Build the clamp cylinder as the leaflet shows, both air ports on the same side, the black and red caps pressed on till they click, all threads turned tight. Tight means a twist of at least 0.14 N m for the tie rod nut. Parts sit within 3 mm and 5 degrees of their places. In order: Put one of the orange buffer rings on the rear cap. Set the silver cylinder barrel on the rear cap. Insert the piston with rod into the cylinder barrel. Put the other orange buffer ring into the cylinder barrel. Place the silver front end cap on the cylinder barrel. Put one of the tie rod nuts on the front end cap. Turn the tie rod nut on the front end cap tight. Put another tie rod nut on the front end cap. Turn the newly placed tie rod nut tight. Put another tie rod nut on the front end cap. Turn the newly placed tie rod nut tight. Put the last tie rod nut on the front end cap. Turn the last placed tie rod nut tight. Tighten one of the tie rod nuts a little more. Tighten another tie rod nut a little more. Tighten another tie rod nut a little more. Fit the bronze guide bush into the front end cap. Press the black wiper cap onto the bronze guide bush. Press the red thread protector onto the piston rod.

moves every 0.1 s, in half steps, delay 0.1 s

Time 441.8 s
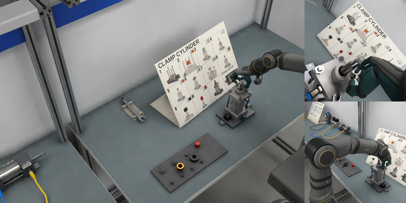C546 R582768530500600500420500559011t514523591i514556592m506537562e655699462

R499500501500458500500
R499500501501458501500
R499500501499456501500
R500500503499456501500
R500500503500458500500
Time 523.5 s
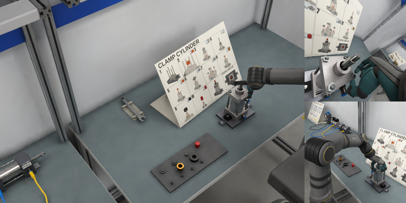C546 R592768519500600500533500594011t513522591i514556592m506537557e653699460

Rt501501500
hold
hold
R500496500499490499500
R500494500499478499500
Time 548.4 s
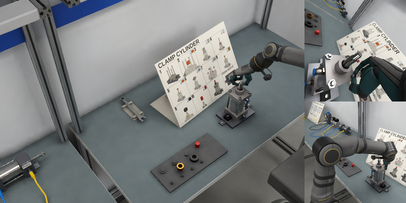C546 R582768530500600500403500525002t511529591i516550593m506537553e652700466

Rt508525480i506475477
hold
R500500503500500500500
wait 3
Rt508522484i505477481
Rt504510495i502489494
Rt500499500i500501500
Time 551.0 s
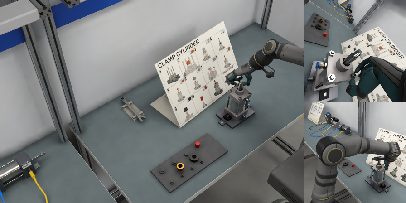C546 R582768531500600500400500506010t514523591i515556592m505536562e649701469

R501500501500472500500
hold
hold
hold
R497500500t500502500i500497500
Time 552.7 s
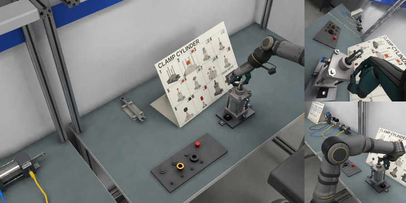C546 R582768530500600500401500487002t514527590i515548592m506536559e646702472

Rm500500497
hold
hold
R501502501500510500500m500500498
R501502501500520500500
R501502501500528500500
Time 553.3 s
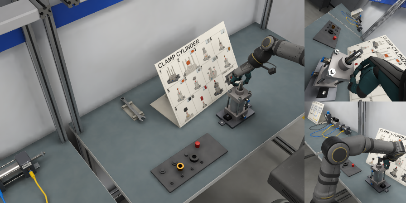C546 R582768530500600500401500488002t515528591i516549593m505536555e646702471

R501502501500530500500
R500502503500530500500m500501499
R500502503500530500500
hold
R501502504500512500500
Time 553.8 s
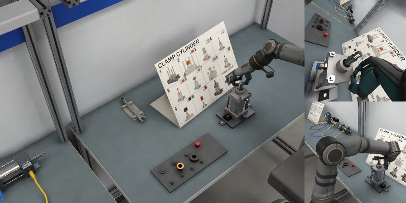C546 R582768530500600500400500510002t512528591i516549593m505537553e649701468

hold
hold
hold
R501502504499512501500
R501502504499520501500
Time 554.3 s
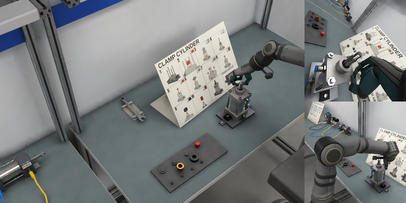C546 R582768530500600500401500514002t512528591i516549593m505537553e650700467

R501502504500518500500
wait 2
Rt509526480i506474477m500501500
hold
R500500503500500500500
hold
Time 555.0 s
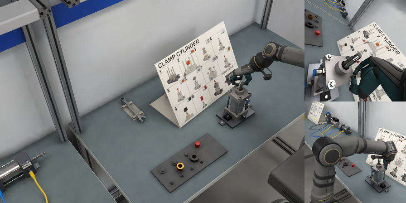C546 R582768530500600500403500522003t511528591i516549593m505538553e651700466

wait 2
Rt509523484i505477481
Rt504511494i502489493
Rt500499500i500501500
hold
Rt499498500i497503500
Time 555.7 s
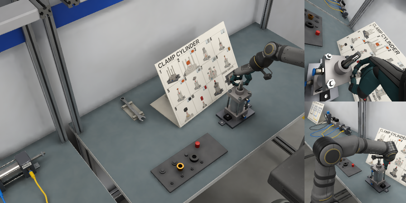C546 R582768530500600500402500522002t512528591i519548593m505538553e651700466

Rt499497500i498503500
Rt500495500i499505500
Rt502495500i499506500m500499504
Rt503497500i499504499m500500505
Rt503500500m500500505
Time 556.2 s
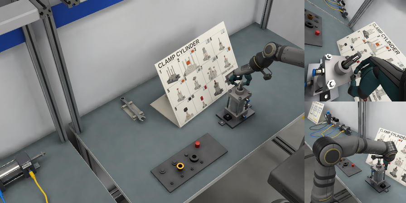C546 R582768530500600500403500522010t511523591i515554593m505538554e651700466

Rm500500505
Rm500499504
Rm500499504
hold
hold
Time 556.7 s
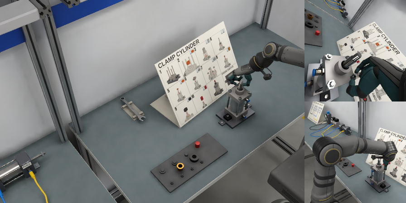C546 R582768530500600500403500523011t514523591i515556592m505537562e651700466

R503496503500494500500
R503492506500488500500
R503490506500482500500
R501486504500482500500
R501480501
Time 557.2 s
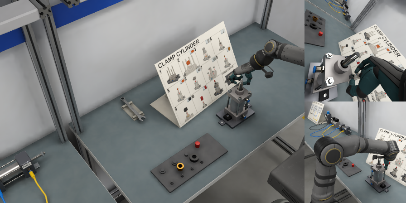C546 R582767531500600500401500515011t514523591i515556592m505537562e651700467

R501468501500494500500
R501454501
R501444501
R501448501
R500460500
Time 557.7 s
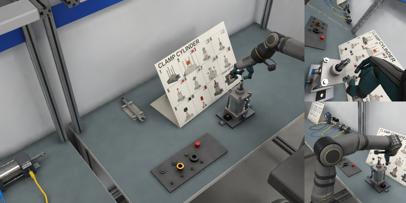C546 R582758531500600500401500511011t514523591i515556592m505537562e651700467

R499476501
hold
hold
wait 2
Rt501498503i499504504m500500503
Rt501489510i500514512m499504519
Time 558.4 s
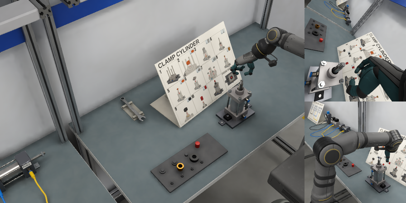C546 R582754531500600500401500511011t514523591i515556592m505537562e652700466

R501500501t501476513i502525513m499520535
Rt499472510i505526508m499546538
Rt499478503i505518501m501545524
Rt498488499i504509499m502536508
hold
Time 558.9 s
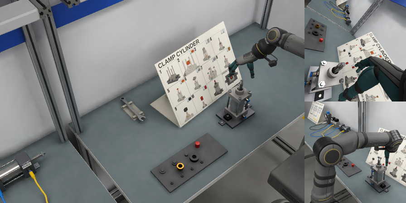C546 R582754531500600500401500511077t514492604i518587605m505579606e652700466

Rt499498499
R499498499t500503501i501496501m500496500
R495488488t500509501i500490501m500489500
R490476474t500515501i500486501m500488500
R481458455500498500500i500489500m500488500
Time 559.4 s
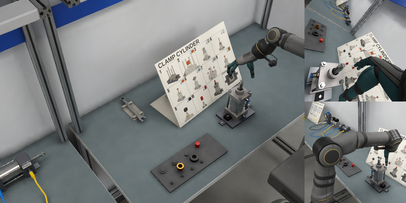C546 R582753530500600500401500511073t513496605i520581606m506582605e652700466

R474446437t500510500i500490500m500488500
R467438419t500511500i500489500m500488500
R463442406499498501500t500507500i500498500m500497500
R458464398499496501500t501523496i499491499m500491498
R455496395500496500500t500502500i500497500m500498500
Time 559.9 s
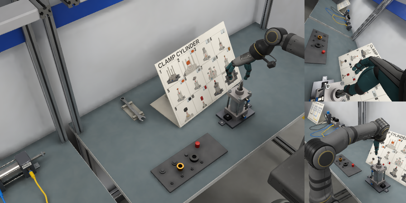C546 R575741513500600500400500510043t513512605i520568606m506568605e657699461

R456532399500496500500t500510498i500492499m500492499
R459558405500496500500t499492501i501501500m500501501
R456572410
R448574414500496500500
R440570417i500501500
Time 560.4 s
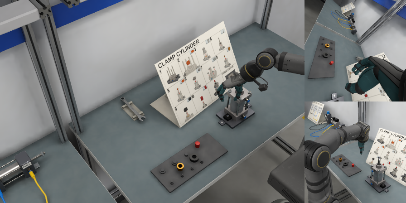C546 R564751491500600500400500507035t512516604i520564605m506564605e661699457

R431564419499496501500
R424556420
R417550422499496501500
R414546424
R411544424
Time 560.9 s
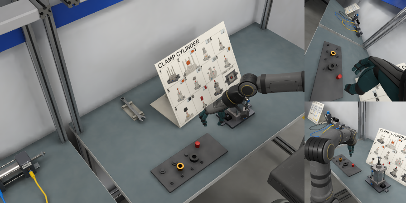C546 R547764473500600500400500505038t512514604i520565605m506564605e650700459

R411542424500498503500
R411540424500496503500
R411542427
R416544433
R434554449501498501500
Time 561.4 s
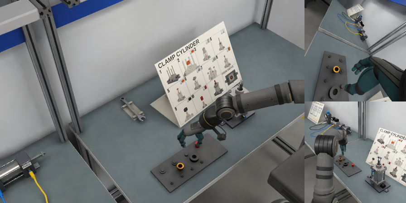C546 R527774456500600500400500502038t512514604i520565605m506564605e631706459

R456560467
R479556486
R493546495
R500528503
hold
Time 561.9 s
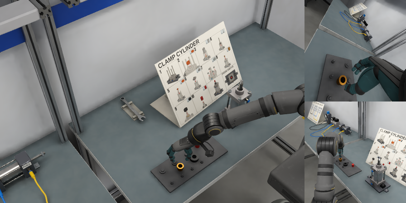C546 R520786449500600500400500502038t512514604i520565605m506564605e620713456

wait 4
R501498501
hold
hold
R502514496499500499500
R503530492
R502540490
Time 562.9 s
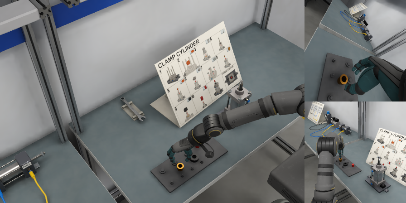C546 R520787449500600500400500502038t512514604i520565605m506564605e619713456

R502538496
R501526499
hold
hold
hold
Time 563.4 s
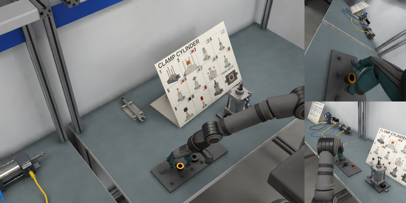C546 R520794448500600500400500502038t512514604i520565605m506564605e617715455

Rt500503500i500497500m500497500
Rt500506500i500495500m500495500
Rm500495500
Rt500505500i500495500m500495500
Rt500504500i500495500m500495500
Rt500504500i500495500m500495500
Rt500504500i500495500m500495500
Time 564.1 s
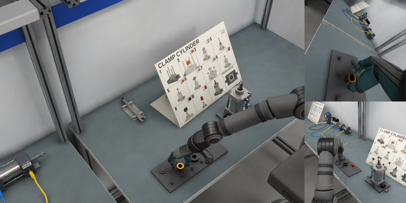C546 R520794448500600500400500502024t512520605i520558605m506558605e617715455

Rt501500500i500495500m500494500
Rt501504499i500498500m500498499
Rt501512497i499496499m500496498
Rt501520494i499494497m499494496
Ri499493497
